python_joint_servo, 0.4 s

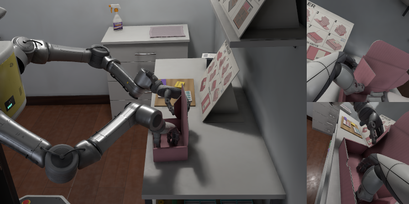R joints 56 28 -48 84 63 -63 -5, 732 -32 818, 1 1 -100, 53 85 1, 74, tips 11 6 133, 25 96 135, 7 97 135, -11 97 132. L joints 57 48 -69 90 17 -23 132, 796 84 920, 25 -83 -51, -96 -28 0, 34, tips 14 -23 135, 25 -74 135, 6 -74 135, -12 -74 131. Torso joints 654. Base. Camera 786 -1175 1659, -7 87 -48, 100 5 -5
right.servo_j([0.974, 0.497, -0.836, 1.460, 1.093, -1.096, -0.089])
right.gripper.move(0.074)
right.move_thumb(0.011, 0.006, 0.133)
right.move_index(0.025, 0.096, 0.135)
right.move_middle(0.007, 0.097, 0.135)
right.move_ring(-0.011, 0.097, 0.132)
left.servo_j([0.997, 0.840, -1.208, 1.574, 0.305, -0.400, 2.297])
left.gripper.move(0.034)
left.move_thumb(0.014, -0.023, 0.135)
left.move_index(0.025, -0.074, 0.135)
left.move_middle(0.006, -0.074, 0.135)
left.move_ring(-0.012, -0.074, 0.131)
torso.move(0.654)
base.move(0.000, 0.000, 0.000)

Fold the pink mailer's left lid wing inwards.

right.servo_j([0.969, 0.489, -0.842, 1.439, 1.100, -1.091, -0.101])
right.gripper.move(0.077)
right.move_thumb(0.011, 0.006, 0.134)
right.move_middle(0.007, 0.102, 0.136)
left.servo_j([0.960, 0.792, -1.148, 1.579, 0.235, -0.502, 2.336])
left.gripper.move(0.021)
left.move_thumb(0.015, -0.032, 0.133)
left.move_index(0.024, -0.067, 0.135)
left.move_middle(0.006, -0.068, 0.135)
left.move_ring(-0.012, -0.068, 0.131)
